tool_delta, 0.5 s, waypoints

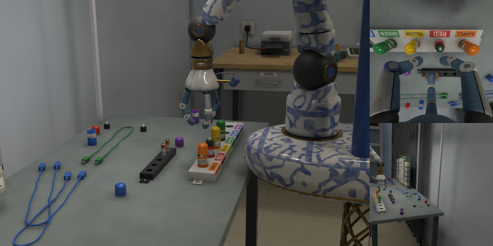R 41 368 1298, 0 100 1, -72 1 -70, 40, tips 0 -28 146, 24 14 147, -24 14 147. Base. Camera 489, -1 28 96, 100 2 0

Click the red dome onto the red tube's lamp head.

R501500499500501500501t500500500i500500500m500500500 B522481500
